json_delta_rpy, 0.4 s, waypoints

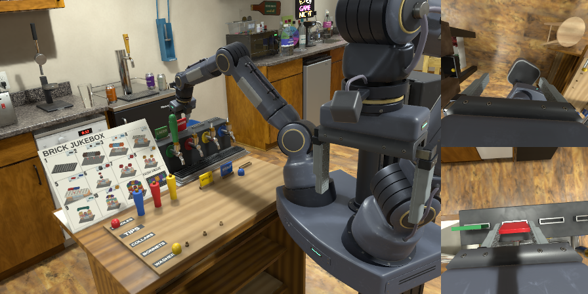R 290 -789 199, 11 -41 -91, -93 -36 5, 59. L 331 369 429, 0 0 -100, 42 -91 0, 110. Base. Camera 631 677 674, -31 -87 -38, -93 36 -8

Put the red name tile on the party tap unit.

{"right": {"position": {"x": 1.6, "y": -4.1, "z": -5.0}, "rotation": {"roll": 6.7, "pitch": 1.0, "yaw": -0.1}, "grip": 0.45}, "left": {"position": {"x": 0.0, "y": 0.1, "z": 0.0}}, "base": {"forward": 0.1, "left": 0.0, "turn_left": 0.0}}
